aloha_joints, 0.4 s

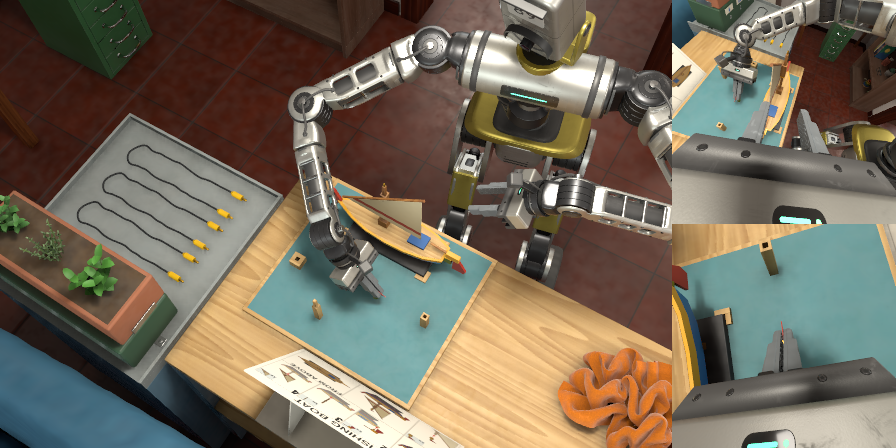R joints 58 55 -78 86 -76 54 -61, 484 -215 56, 12 56 -82, 98 -21 0, 2. L joints 83 41 -71 123 -73 52 -16, 336 -36 332, -6 -81 -58, -100 7 0, 40. Torso joints 427. Base. Camera 1104 57 1681, -41 -23 -88, -35 93 -8
[1.443, 0.724, -1.238, 2.145, -1.276, 0.904, -0.286, 0.36, 1.020, 0.965, -1.354, 1.498, -1.326, 0.939, -1.060, 0.02, 0.427, 0.000, 0.000, 0.000]

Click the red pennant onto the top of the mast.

[1.443, 0.724, -1.238, 2.145, -1.277, 0.904, -0.285, 0.36, 1.121, 1.055, -1.306, 1.626, -1.307, 1.055, -0.961, 0.00, 0.427, 0.000, 0.000, 0.000]
